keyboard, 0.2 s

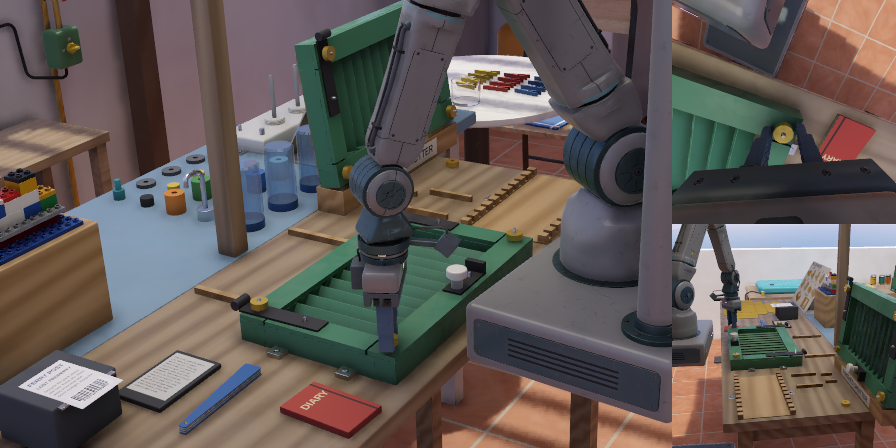R 26 764 1355, 0 100 0, -16 0 -99, 33. Base. Camera 1608, -2 40 92, 100 6 0

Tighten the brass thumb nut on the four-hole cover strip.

-
